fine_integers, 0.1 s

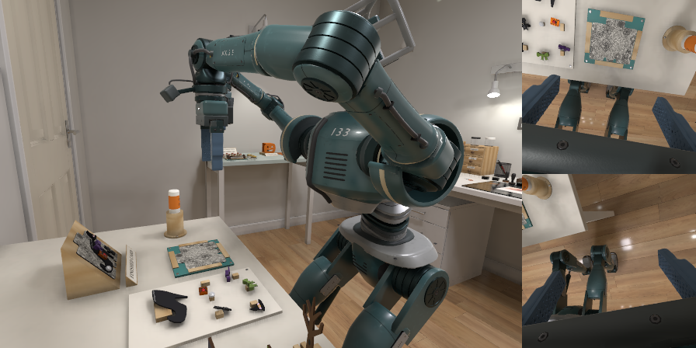R 320 -361 277, 13 16 -98, 5 -99 -16, 110. L 416 14 225, 0 0 -100, 0 -100 0, 110. Base. Camera 526 594 315, -35 -91 -20, -93 36 2
32040,-36134,27688,-29713,-532,-1924,11000,41622,1397,22515,31406,5,-4,11000,0,0,0

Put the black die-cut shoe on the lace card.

32344,-35922,28237,-28390,-1143,-3222,11000,41630,1397,22510,31412,5,-6,11000,3,-1,0
